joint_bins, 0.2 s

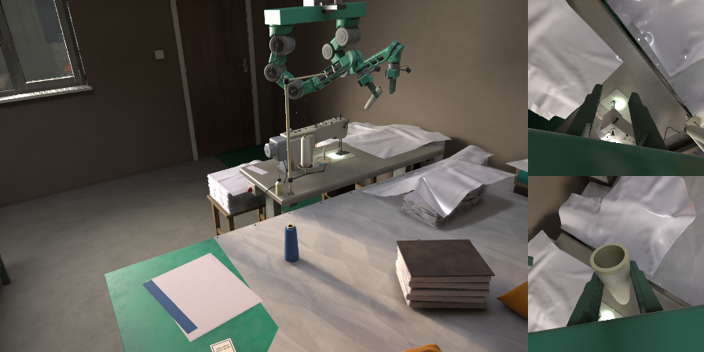R joints -34 -19 58 85 150 109 -43, 442 87 1195, 41 39 -82, 69 -72 1, 40. L joints 8 -53 91 80 72 -162 96, 346 287 1166, 0 0 -100, 52 -85 0, 44. Torso joints 488. Base. Camera 2035 -1433 1727, -81 41 -41, 47 88 -6

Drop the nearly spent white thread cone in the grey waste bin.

128 126 128 129 128 129 127 83 127 126 128 129 128 129 129 107 128 125 122 125
